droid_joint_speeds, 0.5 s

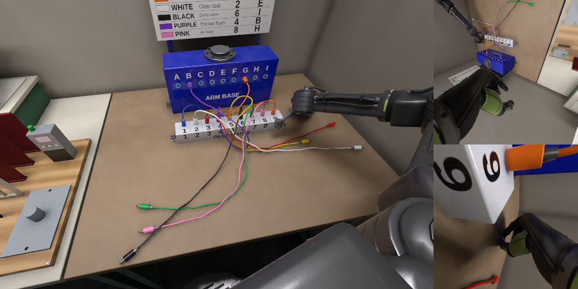R joints 90 75 -116 91 25 -62 44, 474 -616 15, -15 -71 -69, 98 -21 0, 0, tips 15 37 124, 18 59 126, 7 44 68, -9 40 60, -21 39 55. L joints 133 11 -122 23 -32 89 52, 634 165 483, 81 2 -59, 38 75 54, 14, tips 15 -26 124, 15 -68 126, 6 -43 74, -10 -40 66, -21 -39 60. Torso joints 389. Base. Head -26 49. Camera 93 -36 505, 59 -29 -75, -44 -90 0

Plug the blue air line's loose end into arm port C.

[0.09, 0.06, 0.06, 0.08, 0.06, -0.07, -0.15, 1.00, 0.000, -0.012, 0.007, -0.003, 0.012, 0.008, 0.000, 0.000, -0.008, -0.001, 0.002, -0.005, -0.001, 0.002, -0.005, 0.01, 0.01, 0.00, 0.02, 0.00, 0.00, 0.00, 0.85, 0.000, 0.000, 0.000, 0.000, 0.000, 0.000, 0.000, 0.000, 0.000, 0.000, 0.000, 0.000, 0.000, 0.000, 0.000, 0.000, 0.000, 0.000, 0.000, 0.00, 0.00]
